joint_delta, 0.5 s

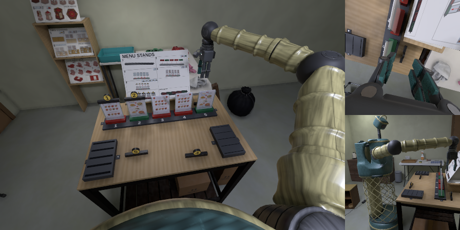R joints 106 55 76 78 99 92 -59, 846 -475 239, 0 1 -100, 99 -15 0, 45. Torso joints 686. Base. Head -19 44. Camera 128 -28 673, 68 -23 -69, -32 -95 0

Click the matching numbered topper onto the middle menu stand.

R436508471471479416461500 B500500500
